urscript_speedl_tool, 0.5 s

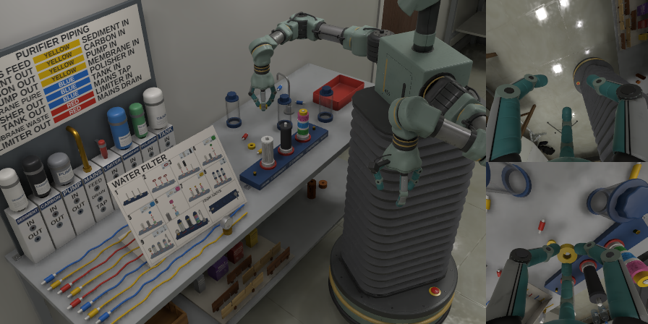R 16 1056 1757, 0 100 0, 87 1 -49, 26, tips 0 -21 145, 18 11 146, -19 10 146. L 348 895 1020, -1 100 0, -84 0 55, 69, tips 0 43 147, 37 -21 147, -37 -21 147. Base. Camera 2017, -4 60 80, 100 6 0

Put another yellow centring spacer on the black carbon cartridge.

speedl(in_tool([-0.117, 0.179, -0.054, 0.00, 0.00, 0.00]), a=5) # right
rq_move(234) # right
set_thumb([0.000, 0.000, 0.000]) # right
set_index([0.001, -0.003, 0.001]) # right
set_middle([0.000, 0.000, 0.000]) # right
speedl(in_tool([0.000, -0.001, 0.000, 0.00, 0.00, 0.00]), a=5) # left
rq_move(130) # left
set_thumb([0.000, 0.000, 0.000]) # left
set_index([0.000, 0.000, 0.000]) # left
set_middle([0.000, 0.000, 0.000]) # left
set_base([0.000, 0.000, 0.000])
